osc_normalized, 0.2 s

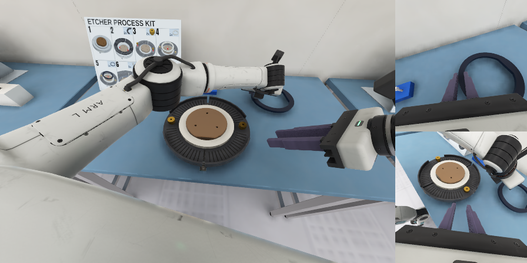R 397 -139 114, 37 53 -77, 82 -57 0, 33. L 712 -99 41, 74 -4 -67, -6 -100 0, 19. Camera 142 19 412, 59 16 -79, 26 -97 0

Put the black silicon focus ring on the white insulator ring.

[0.000, 0.000, 0.000, 0.000, 0.000, 0.000, 0.49, -0.055, 0.046, 0.180, -0.004, 0.010, -0.138, 1.00]
